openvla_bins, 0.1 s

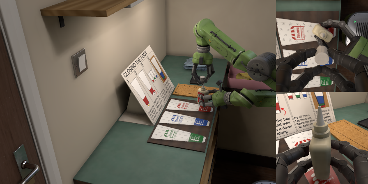R 335 30 1457, -58 0 81, 77 -34 55, 22, tips 18 -18 146, 18 20 147, -18 20 146, -18 -18 146. L 310 -57 1371, 7 88 46, 92 12 -37, 17, tips 19 16 146, 18 -17 146, -18 -6 146, -18 5 146. Base. Camera 1572, -6 -88 -46

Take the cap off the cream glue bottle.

128 128 128 128 128 128 14 128 125 129 128 132 131 128 132 130 128 123 131 124 133 123 129 142 135 3 128 130 129 128 125 129 128 126 129 128 130 129 128 128 128
